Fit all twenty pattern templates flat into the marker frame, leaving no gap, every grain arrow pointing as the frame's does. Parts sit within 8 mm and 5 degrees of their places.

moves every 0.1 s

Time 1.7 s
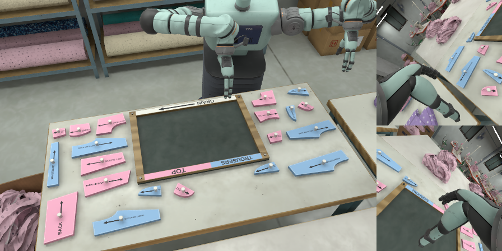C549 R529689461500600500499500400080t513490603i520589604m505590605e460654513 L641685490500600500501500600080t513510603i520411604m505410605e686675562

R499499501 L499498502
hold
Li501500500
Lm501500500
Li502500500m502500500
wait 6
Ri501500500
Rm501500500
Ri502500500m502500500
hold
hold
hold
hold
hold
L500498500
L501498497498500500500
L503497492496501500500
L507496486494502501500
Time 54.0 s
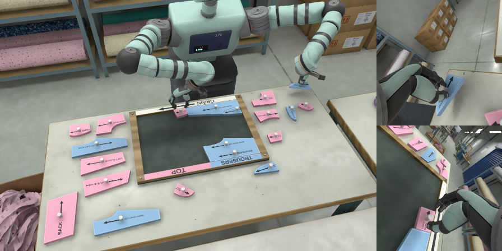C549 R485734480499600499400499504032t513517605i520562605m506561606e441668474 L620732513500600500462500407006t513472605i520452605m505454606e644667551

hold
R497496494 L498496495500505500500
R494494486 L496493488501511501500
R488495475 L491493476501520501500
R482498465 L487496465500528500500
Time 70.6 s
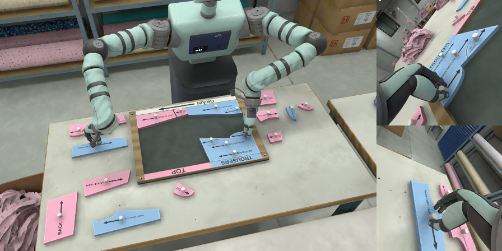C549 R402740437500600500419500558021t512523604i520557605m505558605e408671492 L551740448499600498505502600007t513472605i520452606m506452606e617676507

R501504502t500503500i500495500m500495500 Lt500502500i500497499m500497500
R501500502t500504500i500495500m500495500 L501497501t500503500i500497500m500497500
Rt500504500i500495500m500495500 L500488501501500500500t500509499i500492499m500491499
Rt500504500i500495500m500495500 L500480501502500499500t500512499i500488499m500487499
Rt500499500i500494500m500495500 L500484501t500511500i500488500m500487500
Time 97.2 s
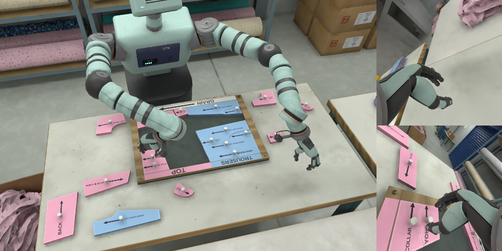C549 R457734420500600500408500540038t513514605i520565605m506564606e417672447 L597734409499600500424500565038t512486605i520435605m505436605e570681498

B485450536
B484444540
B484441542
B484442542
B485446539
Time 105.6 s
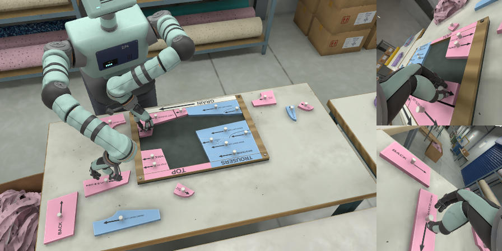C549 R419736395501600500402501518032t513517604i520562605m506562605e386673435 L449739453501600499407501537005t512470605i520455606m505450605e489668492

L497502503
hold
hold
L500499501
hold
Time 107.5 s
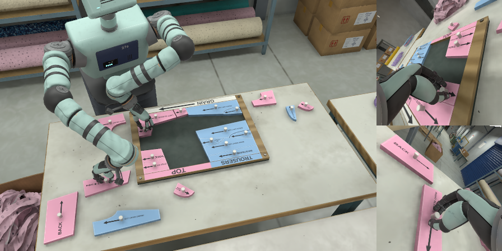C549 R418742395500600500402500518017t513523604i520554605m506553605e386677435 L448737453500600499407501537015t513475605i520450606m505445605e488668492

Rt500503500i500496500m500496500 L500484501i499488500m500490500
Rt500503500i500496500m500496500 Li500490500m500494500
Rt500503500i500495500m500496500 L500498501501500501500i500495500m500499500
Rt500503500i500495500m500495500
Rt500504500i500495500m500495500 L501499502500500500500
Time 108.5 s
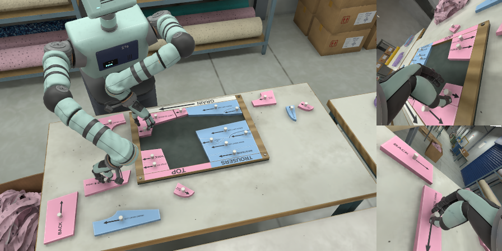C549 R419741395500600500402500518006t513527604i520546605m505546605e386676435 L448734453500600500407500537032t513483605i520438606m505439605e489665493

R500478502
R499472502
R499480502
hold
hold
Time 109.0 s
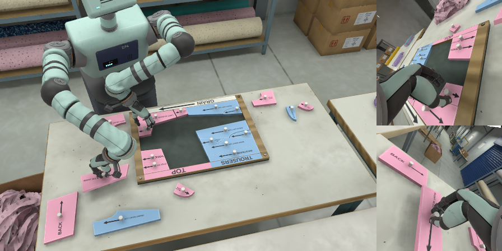C549 R418732395500600500402500518006t513527605i521545605m506546605e386670436 L448734453500600500407500537032t513483605i520438606m505439605e489665493

hold
hold
hold
R500497502
R501497502
hold
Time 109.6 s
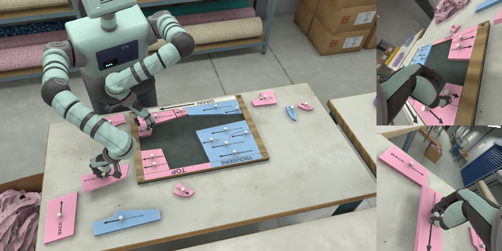C549 R419732395500600500402500518006t513527605i521545605m506546605e386670436 L448734453500600500407500537032t513483605i520438606m505439605e489665493

hold
hold
R503493506500495502500 L510496503
R507489511500488503500e504494503 L523493506
R515491518499479503500e502494502 L543494509
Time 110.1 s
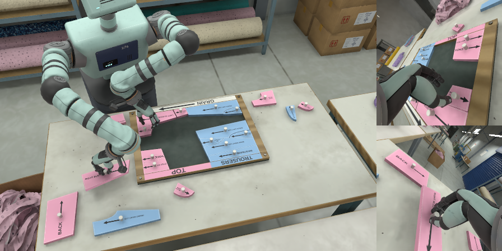C549 R420730397498600500400498509006t513527605i521545605m506546605e386668437 L453733454500600500407500537032t513483605i520438606m505439605e493664495

R520496524499471503500e501492503 L559497512
R522498526499467502500 L566498514
R522499526500466500500 L567499514
R521498526501466500500t501504499i499498499 L566499513e544502541
R520498526501467500500 L566498512e540504544
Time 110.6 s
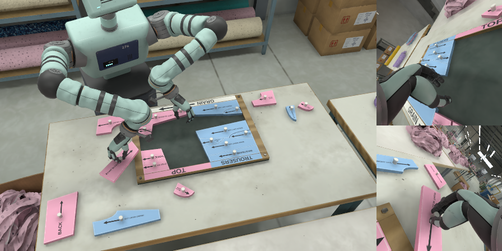C549 R432730410496600496414494450006t513527605i521545605m506546605e385662438 L488733461499600500407499537032t513483605i520438606m505439605e520662515

R521498525500467499500 L565498513e535507545
R521498525500466499500 L565498513e529506545
R520498525501466500500 L566499512
R520498525501467500500 L565498513
R520499525501467500500 L565499513
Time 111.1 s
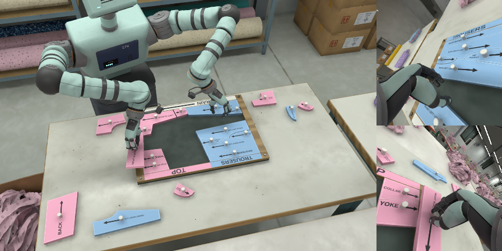C549 R444729424499600495462495408006t513527605i520546605m506546605e384659439 L525733468499600500407499537032t513483605i520438606m505439605e535665541

R520498524500467500500 L565498512
R520498524500466499500 L565498512
R520499524501466499500e494506496 L565498512
R520499524501467500500e495509495 L564498512
R520498524501467500500 L564498512
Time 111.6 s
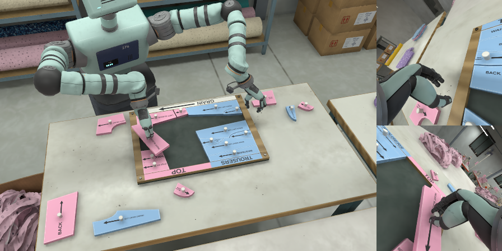C549 R457729439502600496532495405006t514527605i520546605m506546605e383660438 L565733476499600500407499537032t513483605i520438606m505439605e539669557

R520498524501466499500 L565497512
R519499524501466499500 L565498512
R519499523501466499500 L564498511
R520499523501467499500 L561499510
R521498523501467500500 L545504507
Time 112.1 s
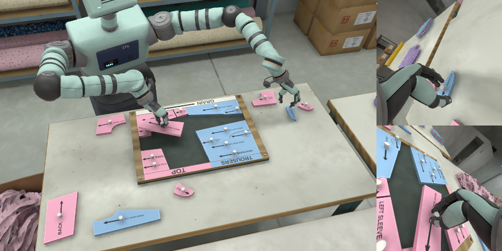C549 R469729453504600498582496444006t514527605i520546605m506546605e382664437 L601734483499600500407499537032t513483605i520438606m505439605e540674556

R520499522501467500500 L527508504
R516500519501472499500 L512505501
R511502514501480499500
R506509508500488499500
R502515504500494499500
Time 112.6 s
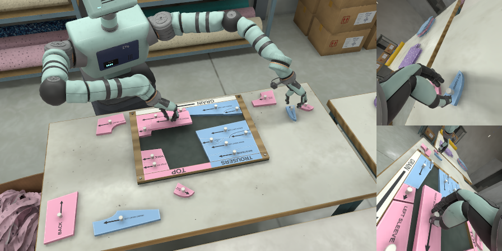C549 R476733461505600500598496481006t514527605i520546605m506546605e385669436 L606736484500600500407500537032t513483605i520438606m505439605e540677552

R500511501
hold
R499499501
R499499501500500500500
hold
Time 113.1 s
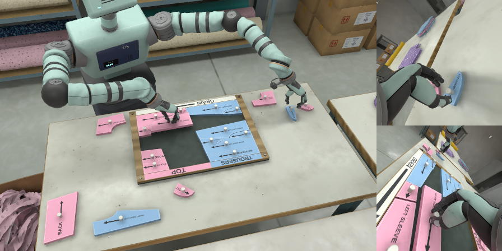C549 R476735461505600501598496481006t514527605i520546605m506546605e385671436 L606736484500600500407500537032t513483605i520438606m505439605e540677552

L498498501
R498498500
R498499499
R498499499
hold
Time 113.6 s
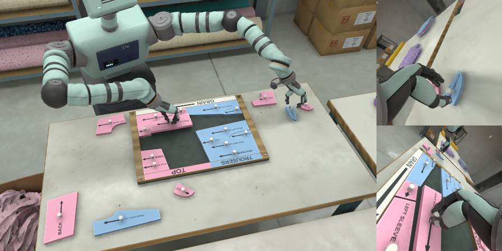C549 R476735460505600501598496481006t514527605i520546605m506546605e385671435 L606736484500600500407500537032t513483605i520438606m505439605e540677552

hold
R499498501499497500500
R500499501499495500500
R500500501499496500500
R499501501
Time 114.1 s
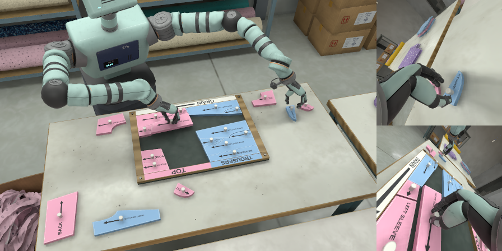C549 R476736460504600500599496486006t514527605i520546605m506546605e385672435 L606736484500600500407500537032t513483605i520438606m505439605e540677552

R498503500500500500500
R498504501
R498504503
R497503505
R497503505
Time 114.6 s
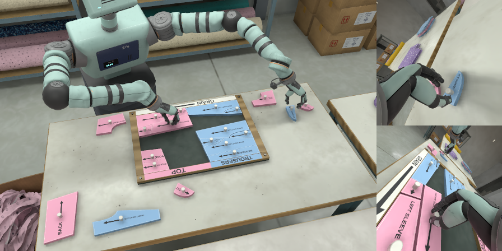C549 R476739462504600500599496486006t514527605i520546605m506546605e386673435 L606736484500600500407500537032t513483605i520438606m505439605e540677552

R497502503
R497501502
R498499501
hold
hold
Rt500502500i500499500m500499500 L497503500t500493500i500507500m500505500
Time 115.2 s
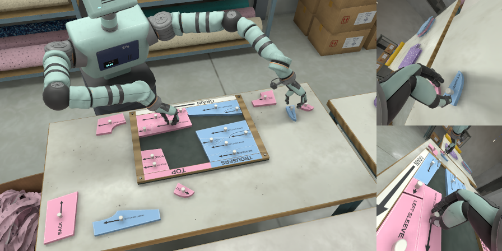C549 R475739462504600500599496486005t514528605i520546605m506546605e386674435 L606736484500600500407500537031t513483605i520438606m505439605e540677552

Rt501500500i500500501m500499500 L497509499
Rt500499500i500501500m500501500 L498511499t500493500i500507500m500505500
Rt500498500i500502500m500502500 L498509500t500495500i500507500m500505500
Rt500498500i500504500m500503500 L498504500t500495500i500507500m500505500
R499497501500500501500t500497500i500503500m500503500 Lt500495500i500507499m500505500
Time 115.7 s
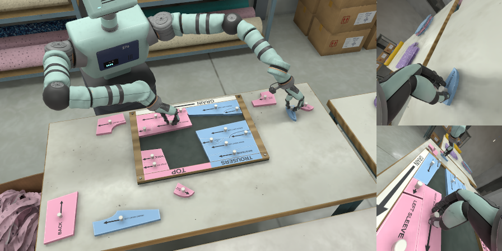C549 R475739462504600500599496486011t514525605i521549606m506549606e386674435 L605742483500600500407500537012t513473605i520450606m505447605e540680551

R499488500500500503500t500492500i500510500m500510500 Lt500495500i500507499m500505500
R499480500500500504500t499490500i500512500m500513500 L498498501t500494500i500507500m500505500
R499484501t499494500 Lt500499500i500501500m500505500
Lt500496498i499501499m500501499
hold
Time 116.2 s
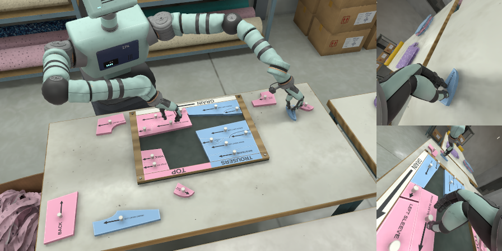C549 R475734462500600500599500486032t513517605i521561606m506561606e386669437 L605742483500600500407500537006t513471605i520455606m505451606e540680551

hold
hold
L498496501
L498492501
L499487501
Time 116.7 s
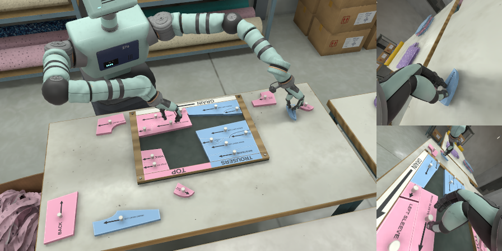C549 R475734462500600500599500486032t513517605i521561606m506562606e386669437 L605740483500600500407500537005t513470604i520454605m505450605e540679551

L498478500
L498472500
L498480501
hold
hold
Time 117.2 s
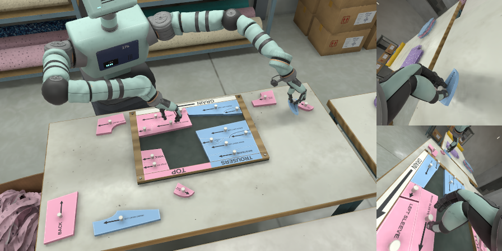C549 R475734462500600500599500486032t513517605i521561606m506562606e386669437 L605732483500600500407500537005t513470604i520454605m505450605e540676552

hold
hold
L498497501
L497496500
hold
hold
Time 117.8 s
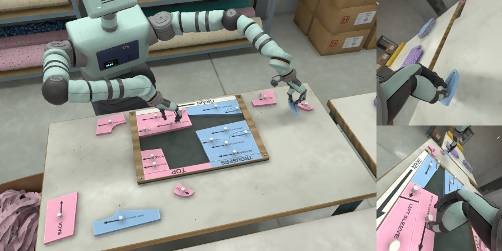C549 R475734462500600500599500486032t513517605i521561606m506562606e386669437 L605732483500600500407500537005t513470604i520454605m505450605e540676552

L498498501
hold
R498498500500501500500 L496497501500499499500
R492496494500504500500 L488494499500495498500
R484495485500509500500 L476492498499489497500
R472496472500517500500 L456493495499480497500e497484500
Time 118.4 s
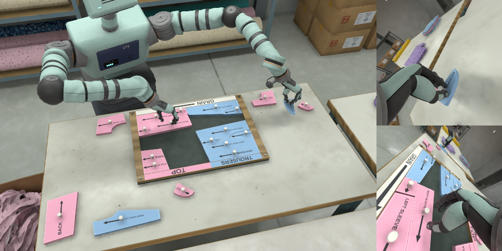C549 R471733457500600500597500476032t513517605i521561606m506562606e383668436 L598731482503600499403503525005t513470604i520454605m505450605e540673554

R461497460500525500500 L440496493499472497500
R456498455500528500500 L433497492499468498500
R456500454500528500500 L432499492500467500500
R457499454500528500500 L433499491501467501500
R457499454500528501500 L433499492501467500500
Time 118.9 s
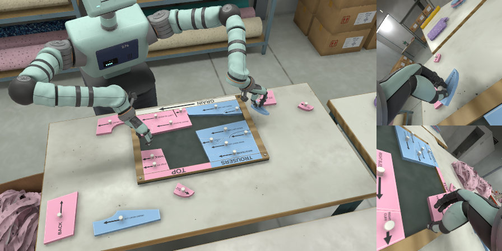C549 R448733432501600501572500431032t513517605i521561606m506562606e362666434 L563730477506600500406506466005t512470604i520454605m505450605e536666543

R456499454499528501500 L432499492501468500500
R456498454499529501500 L432499492500467501500
R456498454500529501500 L431499492500467501500
R457499454500528500500 L432499492501467501500
R457499454499528501500 L432499492501467502500
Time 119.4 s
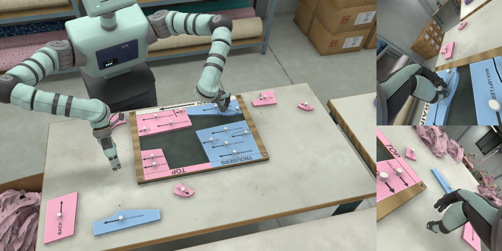C549 R425733406501600501526501404032t513517605i521561606m506562606e348665436 L526730472506600503443506418005t512470604i520454605m505450605e526664521

R457498454499529501500 L434499492500468502500
R457498455499529500500 L445500494500474501500e481509474
R457499455499528501500 L459503496500480501500e485510479
R458498454499528501500 L475510498500487502500e491511486
R458497454499529501500 L487515500500494502500
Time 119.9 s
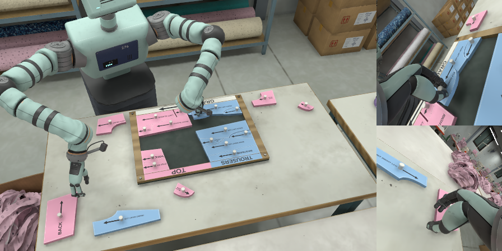C549 R404733382501600501478501402032t513517605i521561606m506562606e343667436 L504733469504600505477505403005t512470604i520454605m505450605e518669510

R458498455500529501500 L495510501500498501500
R460499457499527501500 L499502501500499501500
R469504468499520500500
R481508481499512500500
R492505492499506501500
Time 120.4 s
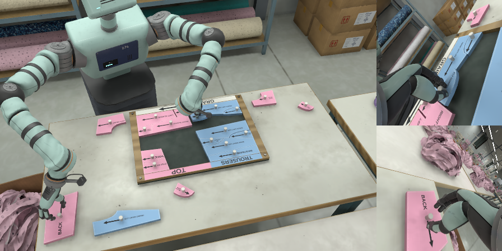C549 R386736362501600501440501420032t513517605i521561606m506562606e348672434 L503736469503600505479505402005t512470604i520454605m505450605e518671509

R498500499
R500498501
hold
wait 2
R501498502
R502497502 L501500502
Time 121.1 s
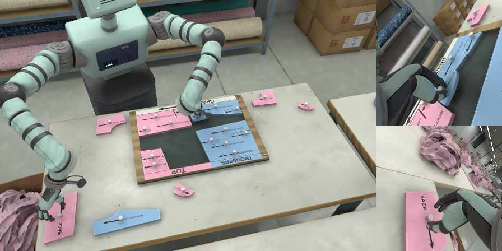C549 R385736362500600500439500421032t513517605i521561606m506562606e348672433 L503736469503600505479505402005t512470604i520454605m505450605e518671509

hold
L501499502
hold
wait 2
L501500501
L501503501
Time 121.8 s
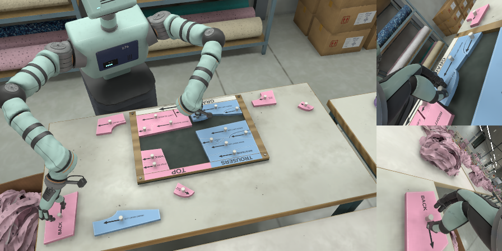C549 R385736362500600500439500421032t513517605i521561606m506562606e349672433 L503736469503600505479505402005t512470604i520454605m505450605e518671509

L500505502
L497504504
L495503505
L495503505
R500498502 L497503504
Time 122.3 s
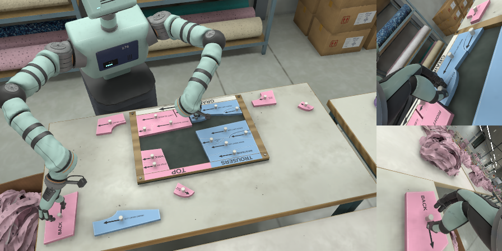C549 R385736362500600500439500421032t513517605i521561606m506562606e349672433 L502739470503600505479505402005t512470604i520454605m505450605e519674509

L498501503
hold
hold
hold
R500504502t500508500i499493500m499494500 Lt500499500
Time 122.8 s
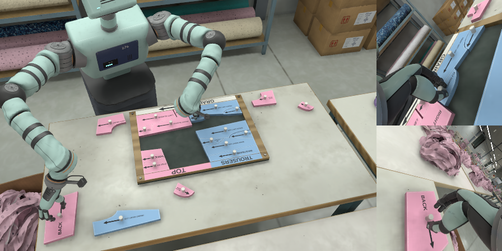C549 R385736362500600500439500421032t513517605i521561606m506562606e349672433 L501740470503600505479505402005t512470604i520454605m505450605e519674509

R499510502 Lt501500500i500501500m500501500
R499511501499500499500t500507499i500492499m500494499 Lt500501500i500499500m500499500
R500509501t500506499i500493499m500494499 Lt500502500i500498500m500498500
R500504501t500505500i500494500m500494500 Lt500502500i500497500m500497500
Ri500495500m500495500 L500497502t500503500i500496500m500497500
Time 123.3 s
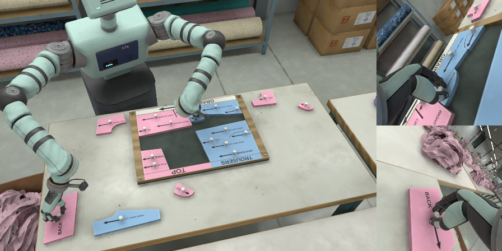C549 R385742362501600500439500421011t513527605i520550606m505552605e349675433 L501740470503600505479505402010t513472604i520452605m505447605e519674509

Rt500504500i500495500m500495500 L501488502497500501500t500508500i500489500m500492500
R500498502t500498500i500494500m500495500 L501479502495500502500t500513500i500487500m500487500
Ri500498500m500495500 L500484502496500502500i500487500m500490500
Ri499500499m500495500 L500494502m500495500
Rt500503499i499497499m500499499
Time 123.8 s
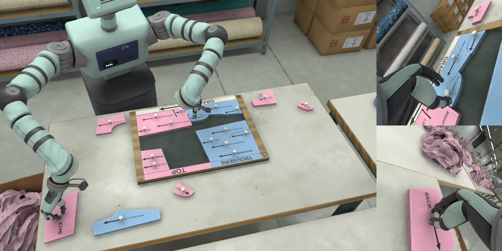C549 R385742362501600500439500421008t513525605i520546605m505545606e349675433 L502734471500600500479500402037t512485604i520436605m505435605e521671512

R500497501t501507498i499496499m500500499
R500493501
R500487502
R500477502t500505499m500499499
R500471502
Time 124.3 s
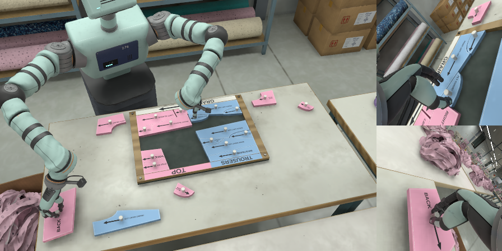C549 R385737362501600500439500421006t513527604i520545606m505546605e348673434 L502734470500600500479500402038t512486604i520435605m505435605e521671512

R500480502
R500492501
hold
R500498501
hold
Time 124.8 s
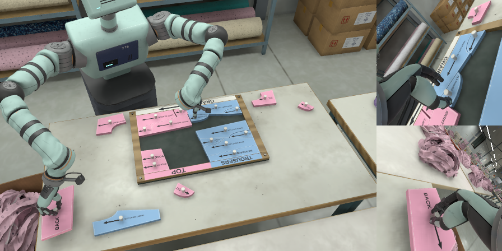C549 R385732362501600500439500421006t512527604i520545606m505546605e348670434 L502734470500600500479500402038t512486604i520435605m505435605e521671512

hold
hold
R499497503
hold
hold
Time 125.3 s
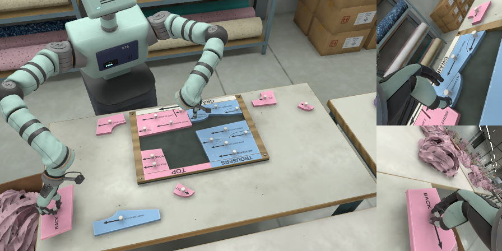C549 R385732362501600500439500421006t512527604i520545606m505546605e347670434 L502734470500600500479500402038t512486604i520435605m505435605e521671512

hold
R509491506498497500500 L506497502500505500500
R519485512495492500500 L515495502500511500500
R533488521494486500500t502504499i499495498m500499500 L527495503500521500500
R547494529495481499500 L537497504500530500500
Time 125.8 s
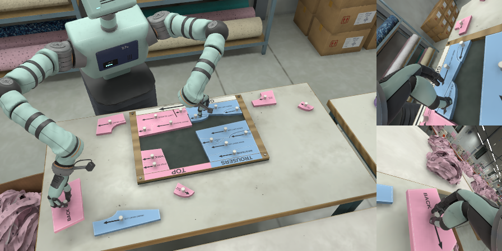C549 R396728368501600493452495412006t512527604i520545606m506546605e346667435 L510733471500600500456500410038t512486604i520435605m505435605e521667515

R553497532497479499500 L543499504500533500500
R554498531499478499500 L544499504500534500500
R554499531500478500500 L543498503499535500500
R553498531501478500500 L543498503499534500500e517500527
R553498532501478499500 L543499504500534499500
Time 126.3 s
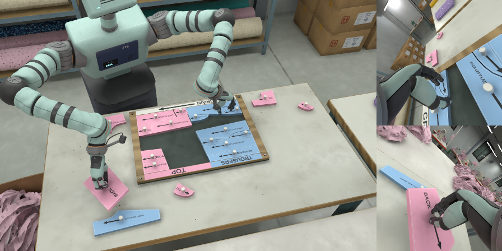C549 R425728385505600493491493401006t513527604i520544605m506546605e354666434 L534733472499600500411499454038t512486604i520435605m505435605e528662528

R553498531500478499500 L542499504500535499500
R553498531500478500500 L542499503499535500500
R553498530501478500500 L543498503499534500500
R553498530501477499500 L543498503499534499500
R553498530500477499500 L541498503499532499500
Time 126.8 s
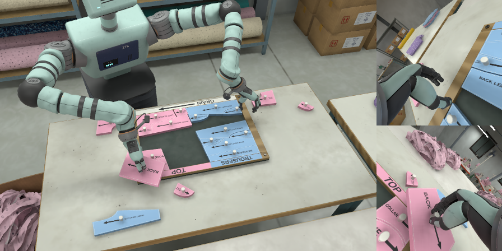C549 R455728402507600496533494406006t513527604i520544605m506546605e369668433 L558733474500600501402499518038t512486604i520435605m505435605e536664548

R552498530500478499500 L531498503499524500500
R552499530500478499500 L519498502499515500500
R552499530500478499500 L508498501499508499500
R550499529501479499500
R542499524500482499500
